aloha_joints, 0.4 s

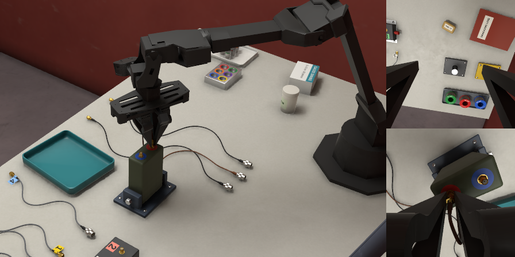R joints 43 28 67 -1 86 72, 420 -144 953, -1 -3 -100, 50 87 -3, 7. L joints -2 -1 77 4 106 -2, 397 470 1119, -3 -7 -100, 1 100 -7, 66. Camera -73 715 1734, 34 -72 -60, -88 -47 6
[-0.038, -0.022, 1.348, 0.068, 1.852, -0.033, 1.00, 0.743, 0.489, 1.175, -0.018, 1.508, 1.263, 0.11]

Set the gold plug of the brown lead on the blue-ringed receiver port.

[-0.038, -0.022, 1.348, 0.068, 1.852, -0.033, 1.00, 0.744, 0.489, 1.175, -0.012, 1.500, 0.436, 0.00]
